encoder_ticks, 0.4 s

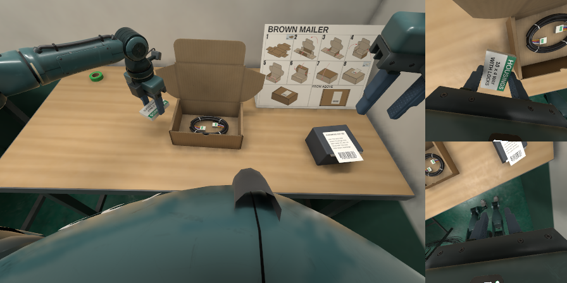R joints 116 55 -93 120 113 -99 70, 359 -208 367, -1 -1 -100, -5 -100 1, 36. L joints 77 46 -88 82 81 -80 13, 531 277 129, 3 0 -100, -40 -92 -1, 54. Torso joints 461. Base. Head 9 54. Camera 101 12 579, 58 9 -81, 16 -99 0
3370,2670,995,3410,3332,919,2840,36,2922,2568,1050,2976,2970,1135,2195,54,461,0,0,2048,2154,2664

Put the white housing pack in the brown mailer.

3371,2670,996,3410,3333,918,2840,36,2936,2356,1054,2857,2959,1109,2548,51,460,0,0,2048,2154,2663
